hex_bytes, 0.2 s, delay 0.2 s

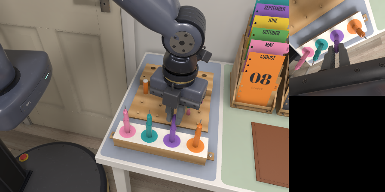R 66 415 365, 0 100 0, 89 0 -47, 12. Base. Camera 537, -1 69 73, 100 2 0

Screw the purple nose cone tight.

8088068007FB800D24EBA800800800
